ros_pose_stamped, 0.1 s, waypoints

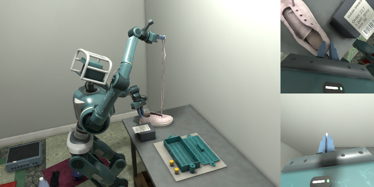R 501 14 707, 85 44 -30, 44 -89 -8, 4. L 362 112 89, 20 -31 -93, -82 -57 2, 14. Base. Camera 205 -1525 1133, 8 88 -46, 99 -11 -4
right_pose: {position: {x: 0.5009, y: 0.0137, z: 0.7067}, orientation: {x: -0.789, y: -0.159, z: -0.570, w: 0.166}}
right_gripper: {position: 0.0035}
left_pose: {position: {x: 0.3622, y: 0.1124, z: 0.0893}, orientation: {x: 0.873, y: -0.452, z: 0.160, w: 0.092}}
left_gripper: {position: 0.0141}
base: {forward: 0.0000, left: 0.0000, turn_left: 0.000}

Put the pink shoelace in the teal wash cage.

right_pose: {position: {x: 0.5084, y: -0.0339, z: 0.7357}, orientation: {x: -0.785, y: -0.127, z: -0.590, w: 0.140}}
right_gripper: {position: 0.0010}
left_pose: {position: {x: 0.3623, y: 0.1122, z: 0.0882}, orientation: {x: 0.872, y: -0.453, z: 0.160, w: 0.090}}
left_gripper: {position: 0.0100}
base: {forward: -0.0004, left: -0.0005, turn_left: 0.000}
